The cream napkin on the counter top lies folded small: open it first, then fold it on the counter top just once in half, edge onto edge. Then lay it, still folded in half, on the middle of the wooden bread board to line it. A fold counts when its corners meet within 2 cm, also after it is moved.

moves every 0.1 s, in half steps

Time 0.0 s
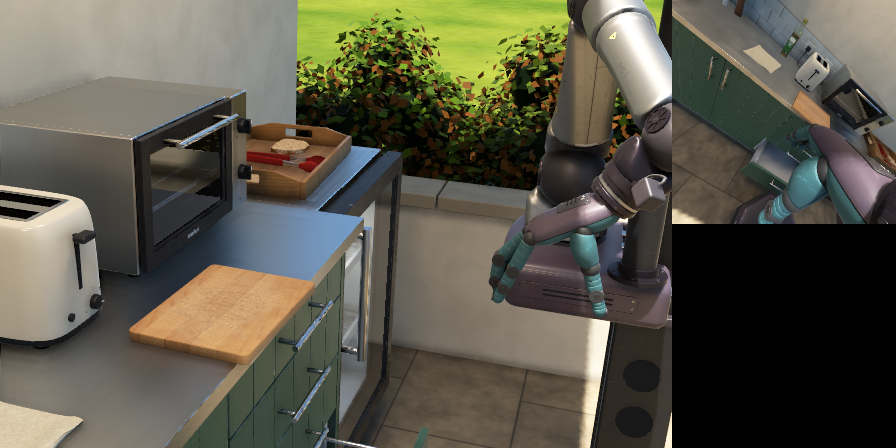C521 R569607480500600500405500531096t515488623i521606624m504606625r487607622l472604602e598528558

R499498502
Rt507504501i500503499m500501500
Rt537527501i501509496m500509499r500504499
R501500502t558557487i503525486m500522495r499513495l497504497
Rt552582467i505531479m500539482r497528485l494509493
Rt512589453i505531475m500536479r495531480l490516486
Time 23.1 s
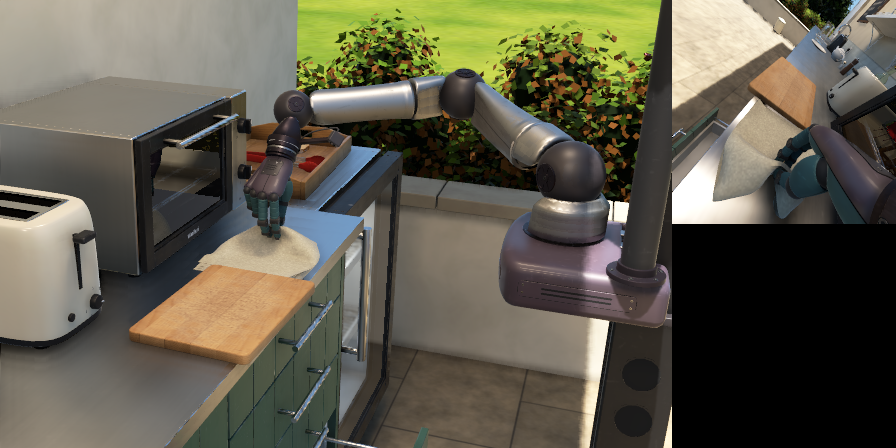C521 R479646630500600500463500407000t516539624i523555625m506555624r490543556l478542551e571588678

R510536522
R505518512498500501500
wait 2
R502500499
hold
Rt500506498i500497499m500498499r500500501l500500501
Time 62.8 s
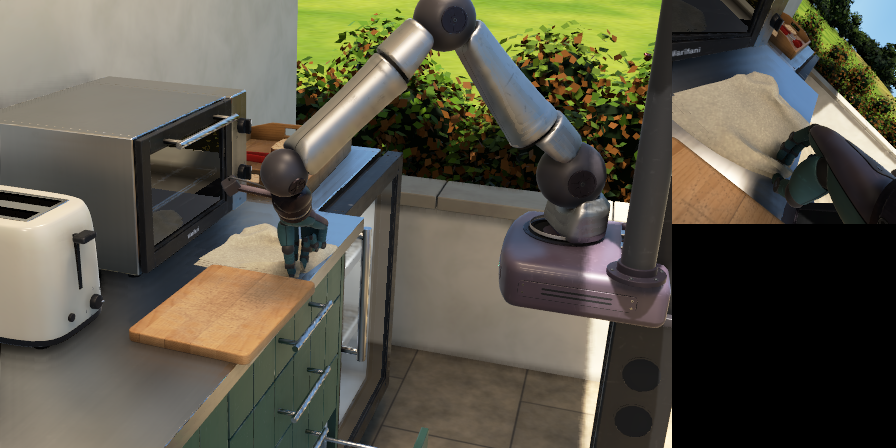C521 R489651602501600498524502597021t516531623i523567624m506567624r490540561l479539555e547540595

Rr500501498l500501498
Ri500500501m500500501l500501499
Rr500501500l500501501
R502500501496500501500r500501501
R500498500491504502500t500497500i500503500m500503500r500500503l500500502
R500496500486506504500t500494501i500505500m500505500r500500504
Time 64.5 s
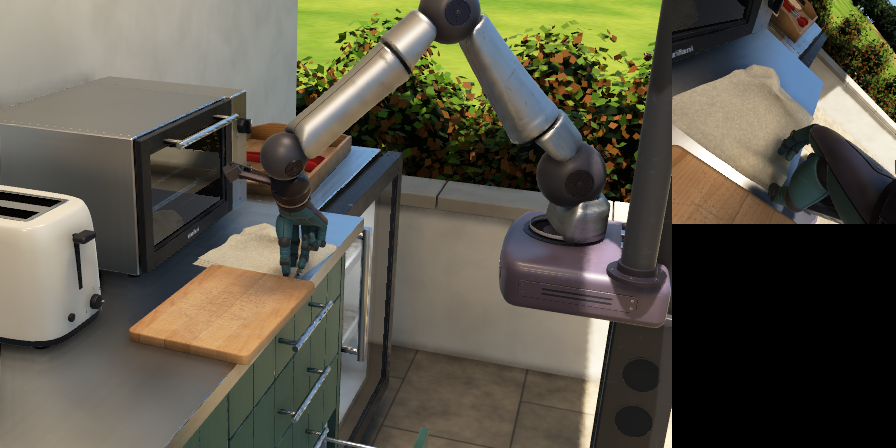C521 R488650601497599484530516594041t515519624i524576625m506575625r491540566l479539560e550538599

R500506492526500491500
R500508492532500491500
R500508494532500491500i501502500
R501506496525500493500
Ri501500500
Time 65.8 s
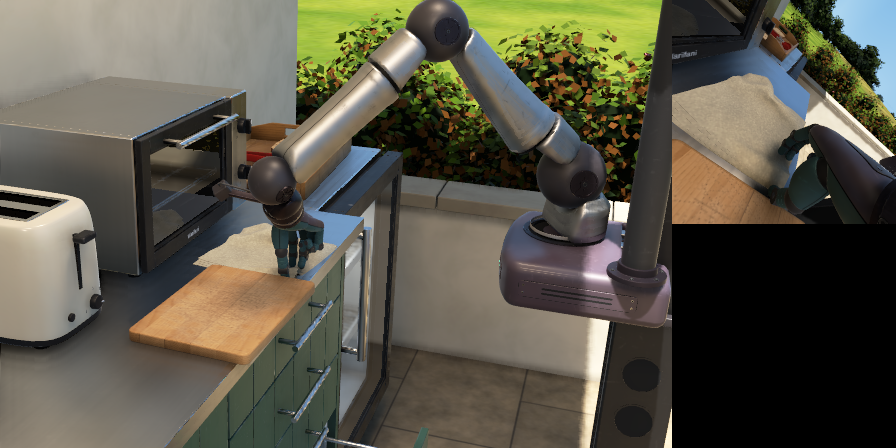C521 R488651600503600505530494595045t514517624i524577625m506576625r491540566l479539560e544544591

hold
R503504503500500500500
R504504501498500501500t502502501
hold
hold
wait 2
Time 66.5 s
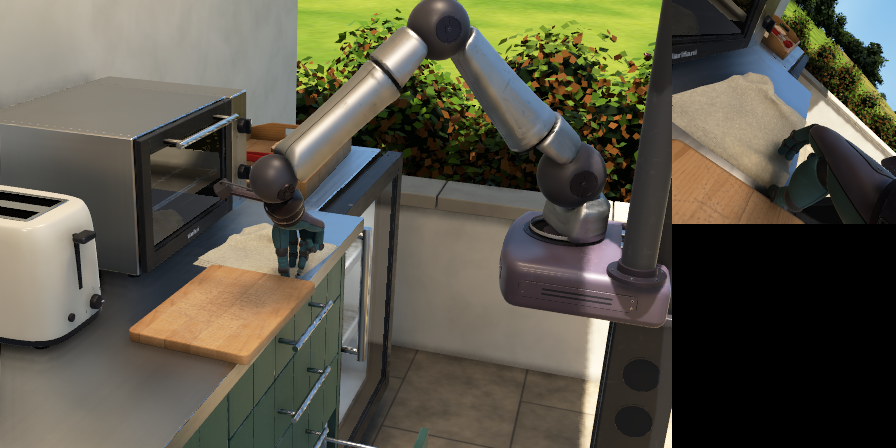C521 R488651600503600503530496595044t515517625i524577625m506576625r491540566l479539560e545543591

R503504505t502491500i500509500m500510501
R504504507t502489499
R505504510t502487499m500508500
R504504507500500500500t502488500
R504502507t502490500
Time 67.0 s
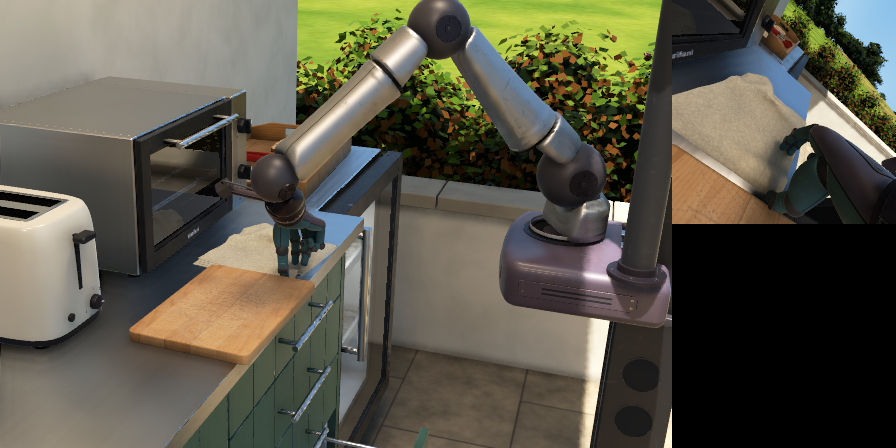C521 R488651601503600503530496595060t515510624i524585625m506585625r491540566l479539560e545543592

R504502507
R504502507t501493499
R504502507500500500500
Rt501496500
Rt500503501i500498500m500498500
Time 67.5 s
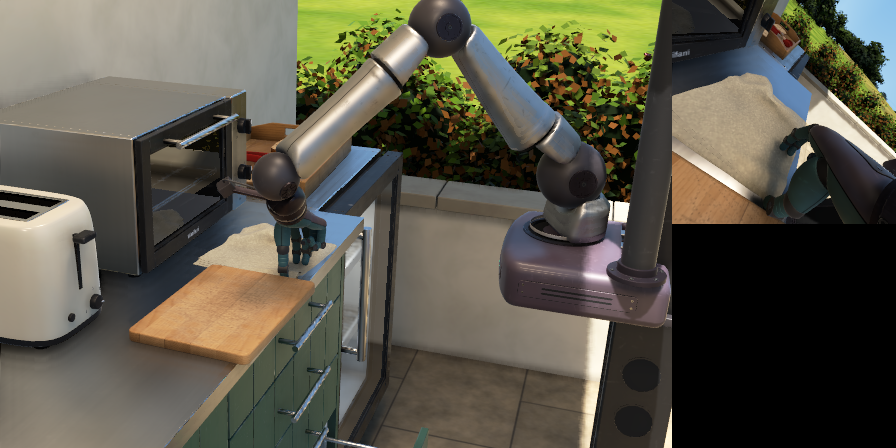C521 R489652603503600502530497595067t516503624i524585625m506585625r491540566l479539560e545542593

Rt500510501i500496500m500496500r499500498l500500498
Rt500516500i500494500m500494500r500500497
Rt500517499i500494500m500494499l500500497
Rt500512499i500495500r500500497
R503502503t500508499i500494499m500495499r500500497l501500498
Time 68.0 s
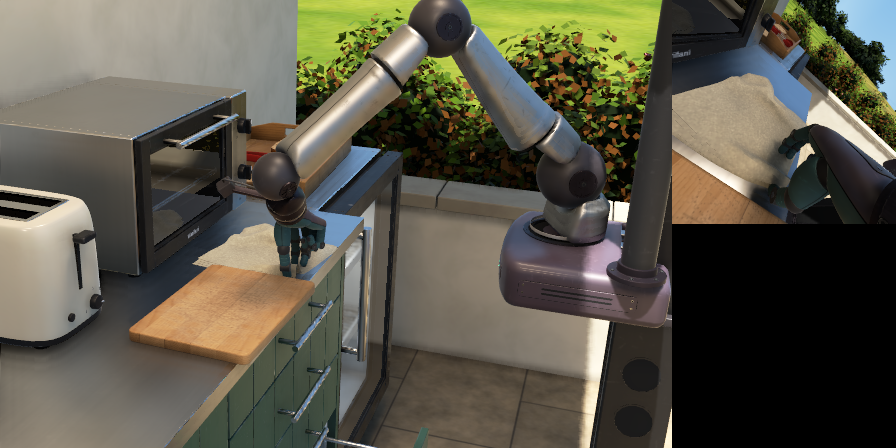C521 R488651603502600502530497595045t515518624i524578625m506578624r490540562l479540557e545542593

Rt500506499i500494499m500494500l501501498
Rt500506499i500494499r500500497l500501498
Rt500506499i500495500m500495500l500500498
Rr500500497l500500498
Rt500501500r500501498l500500498
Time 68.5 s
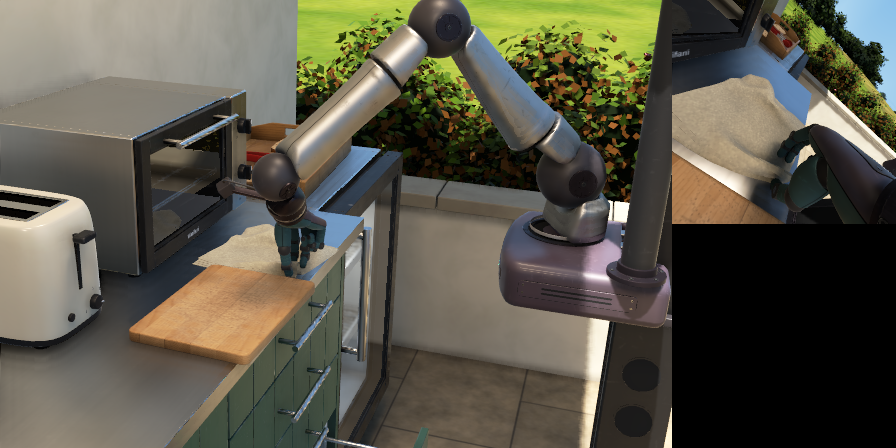C521 R489652603503600503530497595030t515525623i524571625m506571624r491540558l479540553e545543593

Rt500499501
Rt500498501m500500501r499502500l500501500
Rt500498501r499501502l500500502
Rt500503501i497508501m498509501
Rt501505502r500500502
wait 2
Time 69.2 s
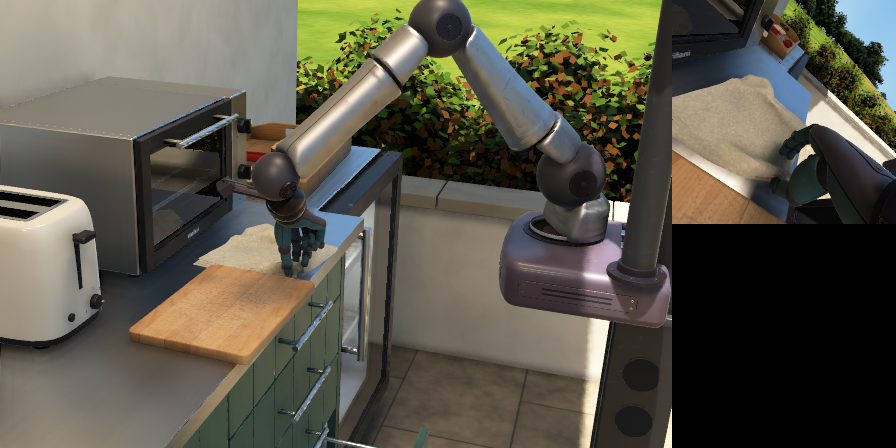C521 R488651603502600502530497595036t515527625i521577626m504578625r490542560l478540555e545542592

R503504503
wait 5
R503502503
R505500504
R505498506
R505494506
R505490506t500502500
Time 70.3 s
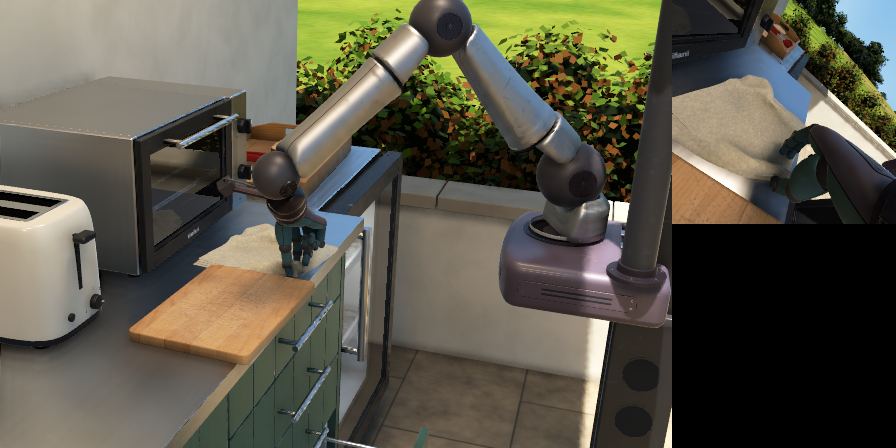C521 R489651603503600502530497595035t516529625i521578626m504579625r490542560l478540555e546542593

R503484505e503496509
R505482506
R504482507
hold
R503492503
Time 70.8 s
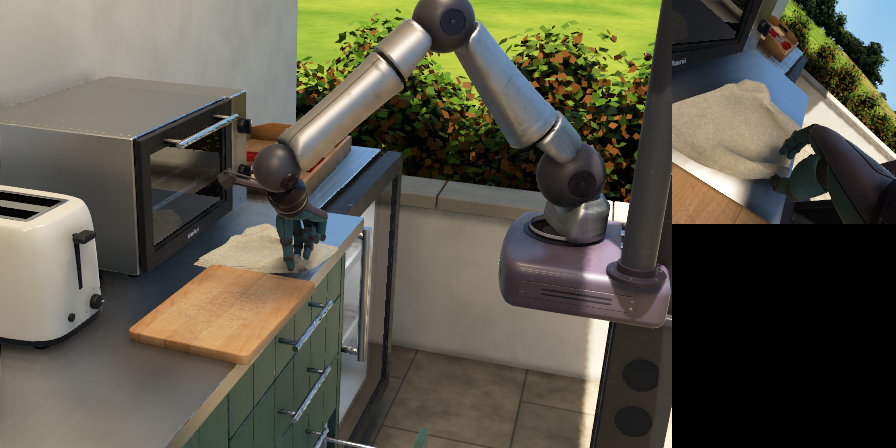C521 R489648604503600503530497595034t516530626i521578626m504579625r490542560l478540555e547541594

hold
hold
hold
R505498497498500501500t499488499i503498500m502497500r500499503l500499502
R506498493496500501500t499476499i503510500m502509500
R506498493t499474499i503513500m502513500
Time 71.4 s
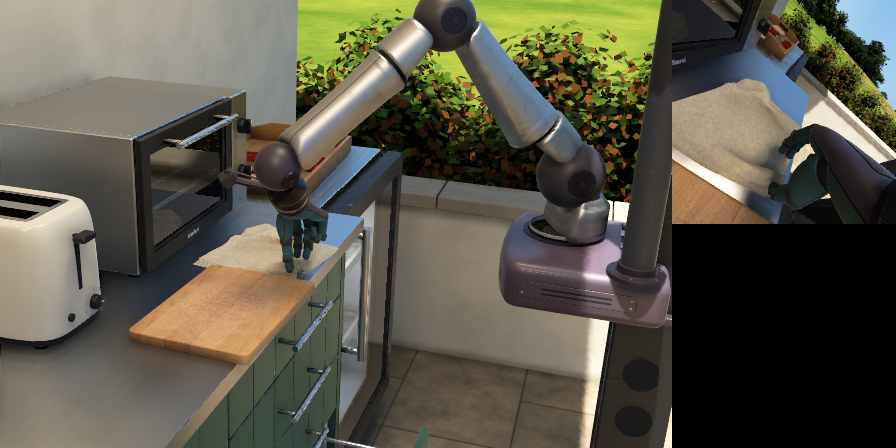C521 R489648603502600501530498595052t515515625i523583626m506583625r490541563l478539556e547540594

R506498495r500500502l501500502
R504498499498500501500r500500502
Rr500500502
Rr500500502l500500502
hold
R502500501
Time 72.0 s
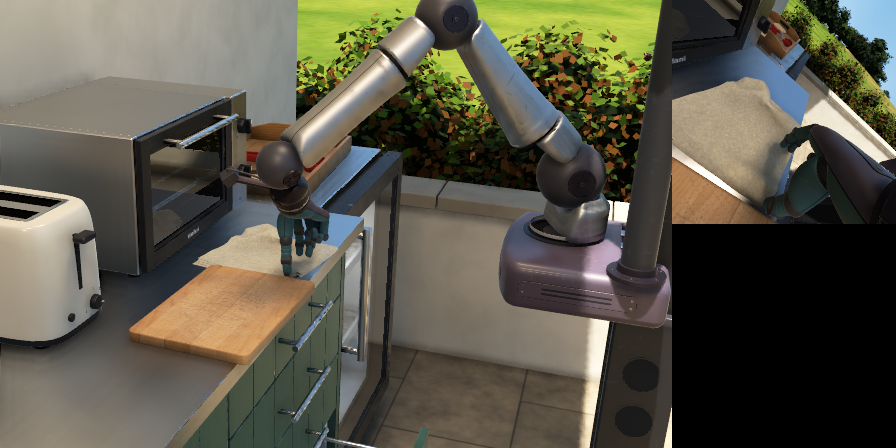C521 R490648603502600500530499595074t515502625i524591626m506592625r490541566l478539559e548540595

hold
hold
R483492508506498514500t500504500i500497500m500495500
R463488514510496528500
R446484520515494540500t500504500i500496500m500495500
R439484524517492542500t500504500i500497500m500495500
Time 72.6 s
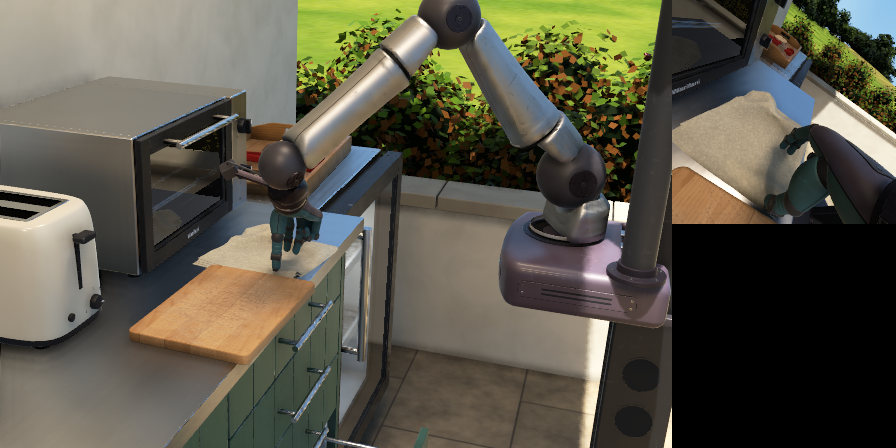C521 R484647604491599505529498596067t515505625i524588626m506587625r490541566l478539560e549539593

R428488527517490542500t500504500i500496500m500496500
R419494528517490541500t500504500i500496500
R410500530517490541500t500503500i500499500m500498500
R406502531516488538500t501513499i499495500m500493499r500500498l501500498e468534480
R406506531515488536500t500503500i500498500m500498500r500499500l501500500e465538484
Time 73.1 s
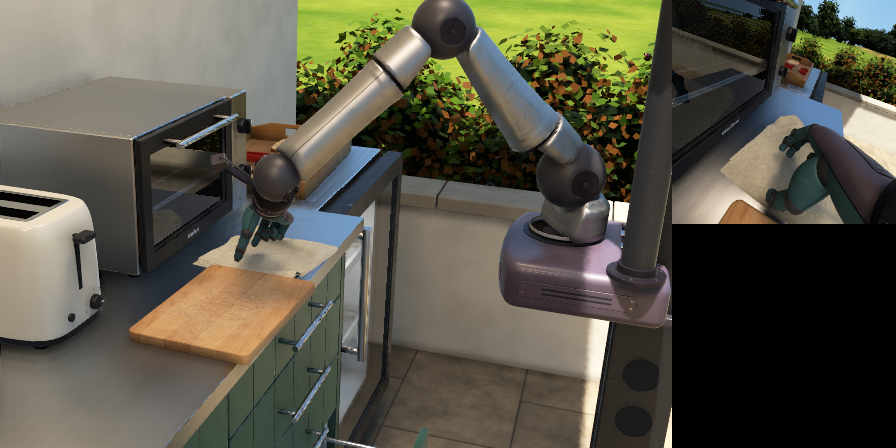C521 R464645611461591515523494597051t515515624i524582626m506580625r490541565l479539559e546542588

R412508528512490529500t500499500i500499500m500501500e462542487
R426514526509494519500r500500501l500500501e461546491
R440516520e463544498
R462514516
Rt500499500
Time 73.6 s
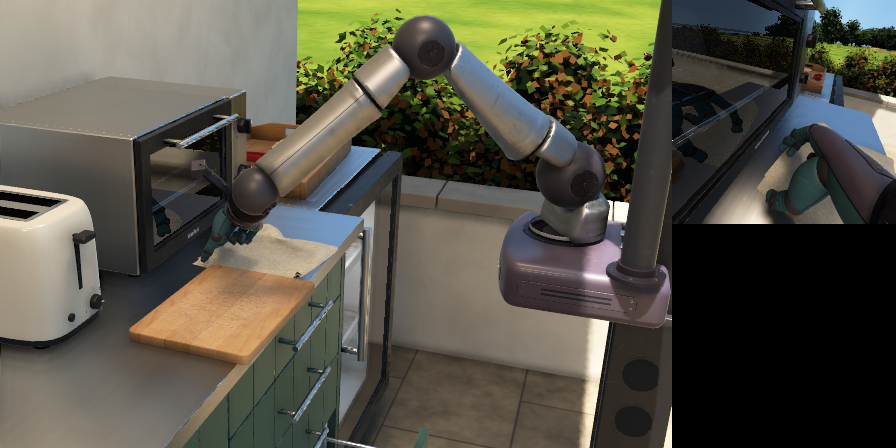C521 R451648615451585518520491598056t515511624i524583626m506583625r490540566l479539560e539550587

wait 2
R502498501
hold
R502502501
R503508503
R503514505
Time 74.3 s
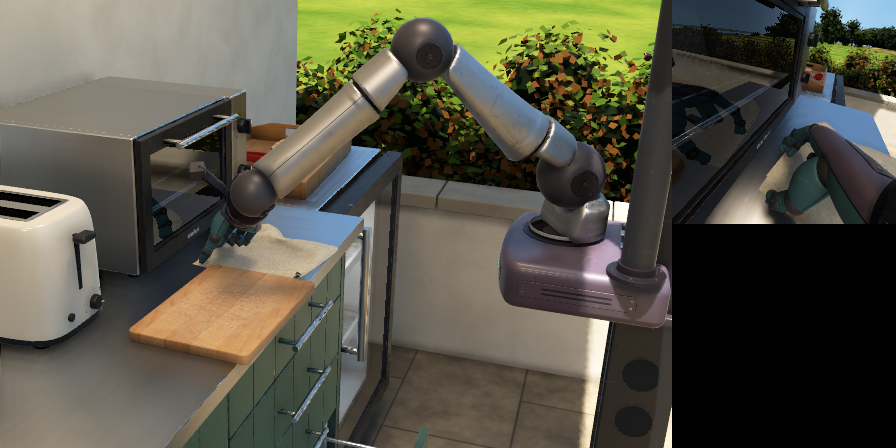C521 R450649616451585518520491598057t515511624i524583626m506583625r490540566l479539560e539551587

R503516505
R503512503
hold
R504504501
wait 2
Rt501512500i497500500m498500500
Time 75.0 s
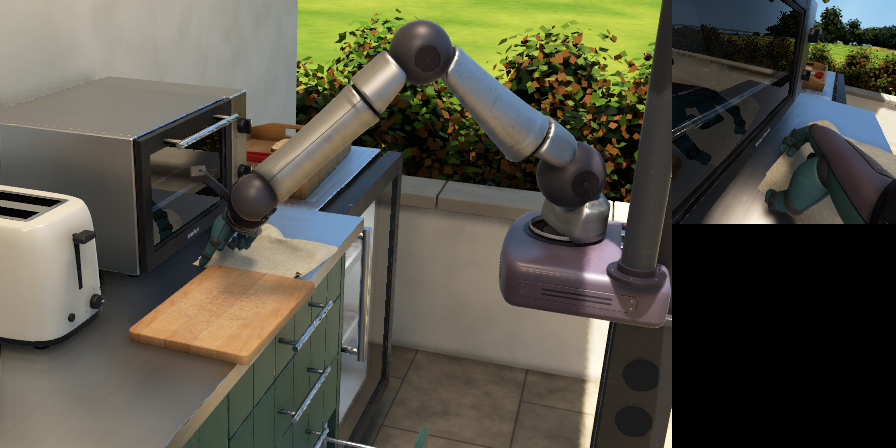C521 R450651616450585518520491598057t516511624i524583626m506583625r490540566l479539560e538552587

Rt501516500
hold
Rt500509500
Rt500504500
hold
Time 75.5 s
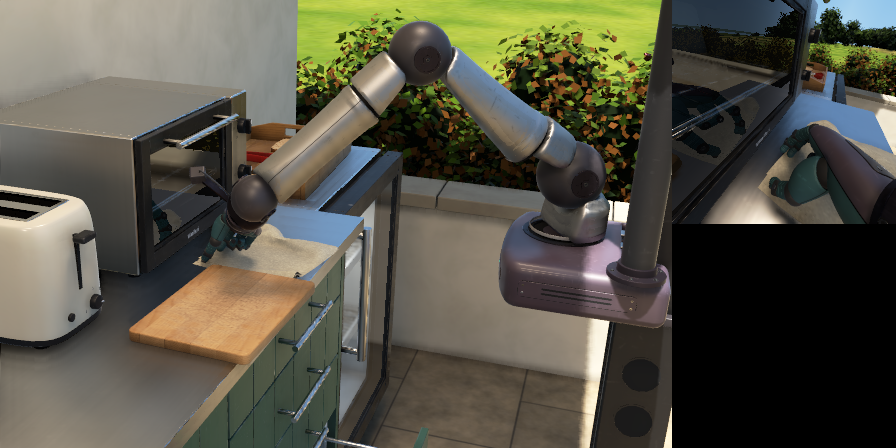C521 R450651616451585518520491598040t517527625i521583626m505582625r490540566l479539560e538552586

hold
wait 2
R502498501500500500500t498483500i503500500m501501501
R502494501502500501500m502501501
R502490501
R502490501502500501500t498490499
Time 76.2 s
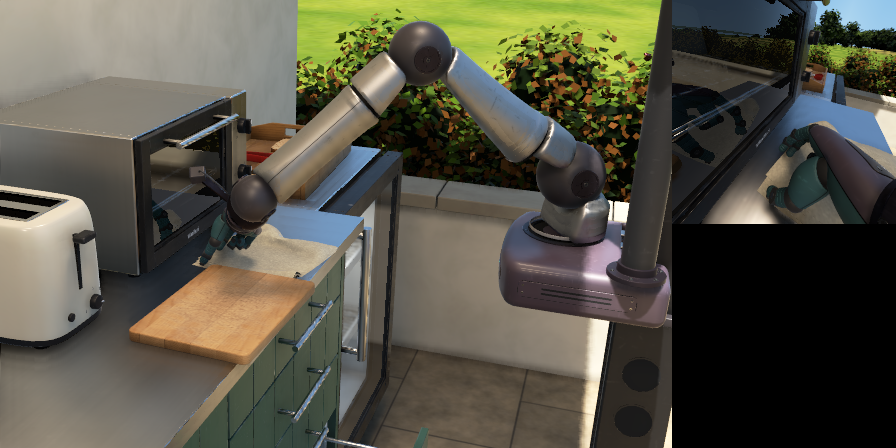C521 R450651616451585519520490598052t516516625i523583626m506583626r490540566l479539560e538552586

R502490501
R504494501502500501500t500499500m499500500
R502498501t500501500
R504504501
R501508502t500501500
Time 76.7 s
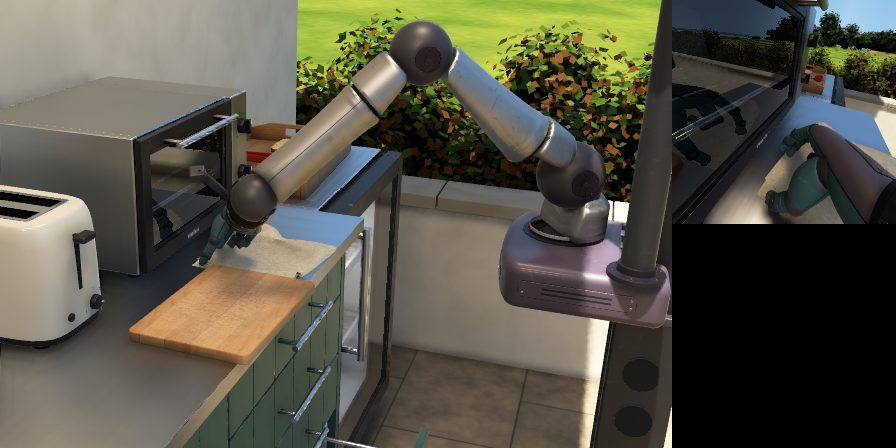C521 R450650616450585520520489597058t515510624i524583626m506583626r490540566l479539560e538552586

R501508502
R501506502
hold
hold
R503504505502500499500t499511500i500489499m500489499
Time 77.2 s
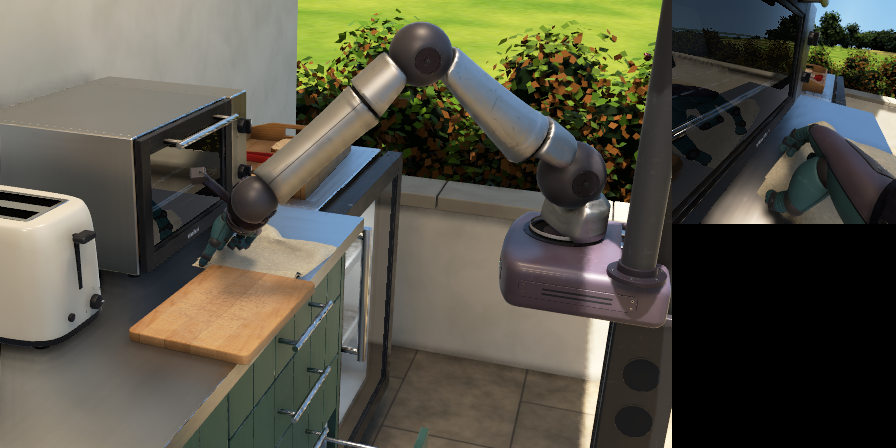C521 R450651616450584519520489597057t516510624i524583626m506583626r490540566l479539560e538553586

R502504507t500512499i499495499m500494498r500500499l500500499
R503504509505502497500t501524496i499490498m500489497r500500497l500500497
R505502510t501533491i499486497m500486496
R505500510506500500500i499486498m500486497r500500497
R504498507t501518495i499488498m500488498r500500497l501501498
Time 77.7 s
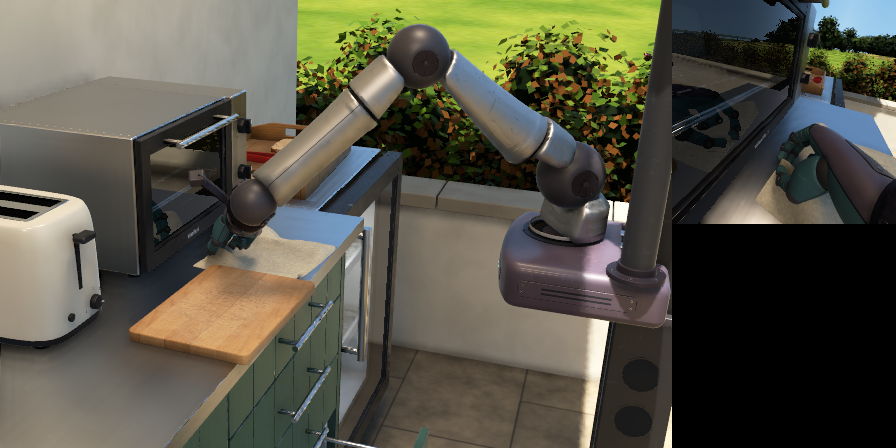C521 R450651618451584522520486597002t517546617i523563623m506563621r490540563l479539557e537553585

R504498507506500500500t500502501i500495500m500494500l501501498
R504498507t499492505i501499501m500499502r500500497l501501498
Rt498485506i501503502m500503503r500500497l500500498
Ri501503502m500503503l500500498
Rt499493503i500501501m500501502r500501499l500501498
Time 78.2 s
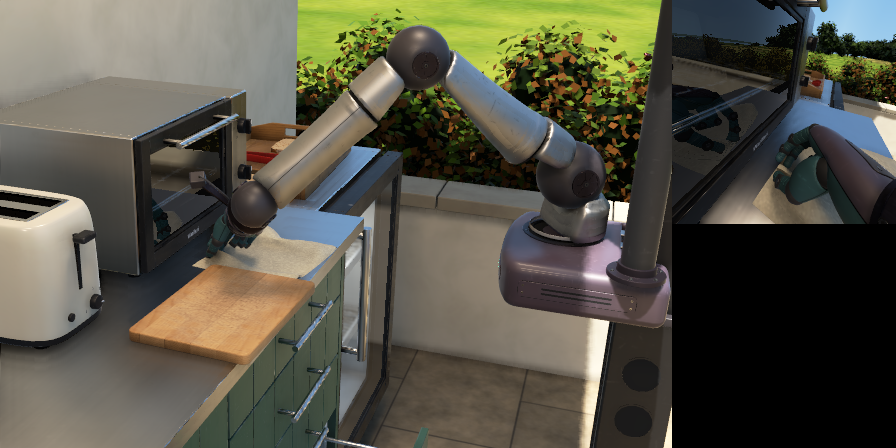C521 R451651619451584524520484597013t516535623i524564625m506562624r490540559l479540553e537554585

Rl500501500
Rr499501501l500500501
Ri500499500r499500502l500499502
Rt500503499i500498500m500499500
R501496502t500505499i500497500m500498500r500501500l501500500
R501494502t500506498i500496499m500497499r500501498l500501498
Rm500497499r500501497
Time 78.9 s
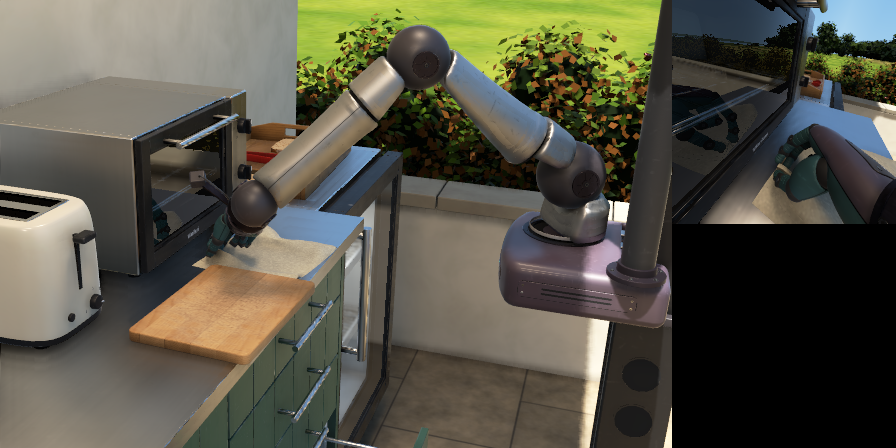C521 R451651619452584524520484597006t516538623i523560625m506560624r490541560l479541554e537554585

R502494501t500501500i500499500m500499500l500501498
Rt499497502i500501501m500501501r500501499l501500499
Rr500500501l501499501
Rm500500501r500500502
Rt500501500i500498500m500498500l500499502
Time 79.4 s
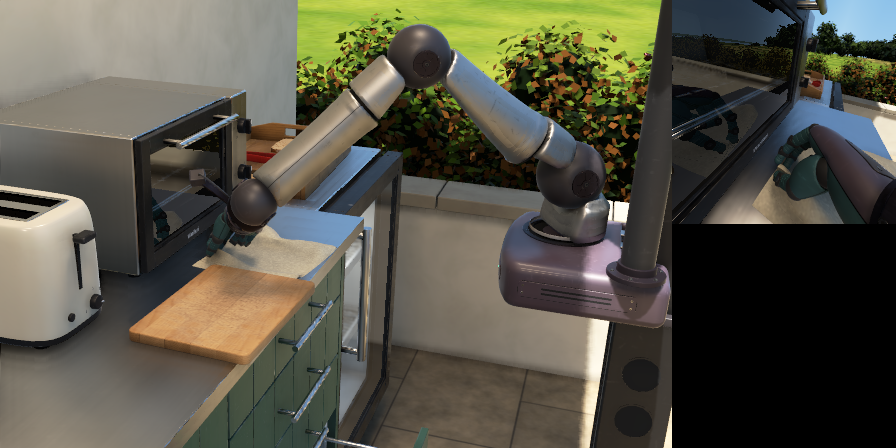C521 R451650619451584524520484597008t515537624i523560625m506559625r490542559l479541553e537553585

hold
Rt500502499r500500501
Ri500498500m500499500
Rt500502500m500499500
R506488502t500501500
R511478505500498500500
R517464507496494499500t500501500m500498500
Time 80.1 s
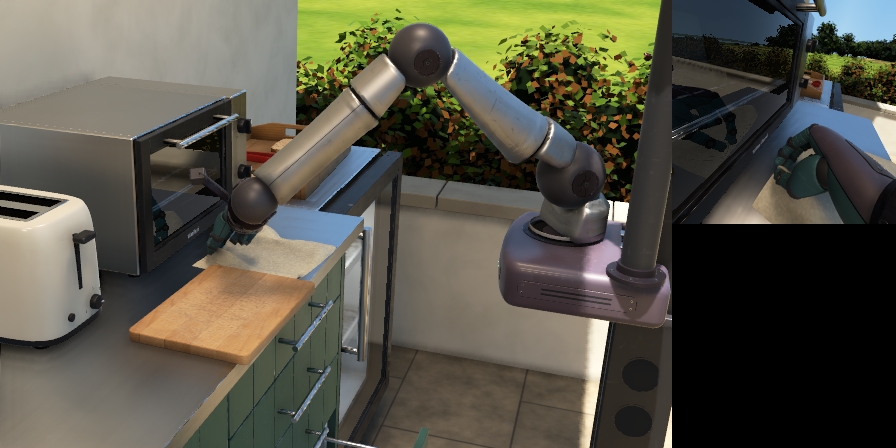C521 R451649619451584524520484597002t515540623i523556625m506557625r490542560l478540554e538552585

R522454511493490496500
R527448514487486494500i500499500
R529446515485484494500t500502500
R523460513487488496500
R515476506492492498500i500499499m500499499
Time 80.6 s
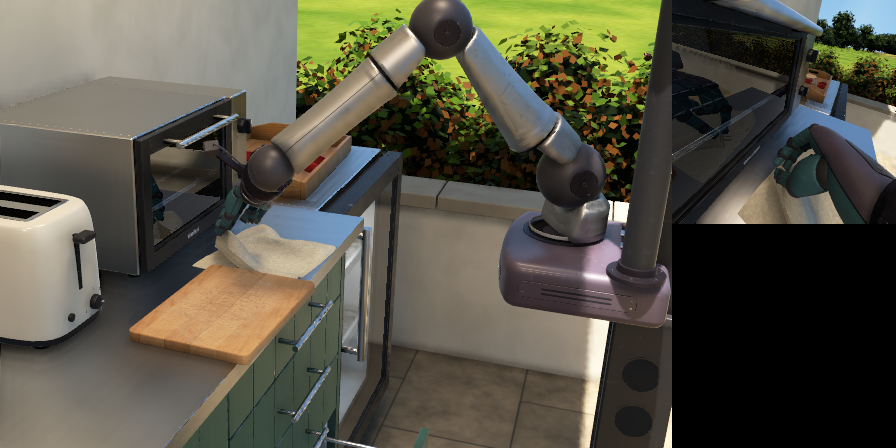C521 R455640621452587513511491599000t515540624i523556625m506556625r490542560l478540554e546542590

Ri500498499m500498499
Rt500502499
Ri500499500
hold
R508482507e507492512
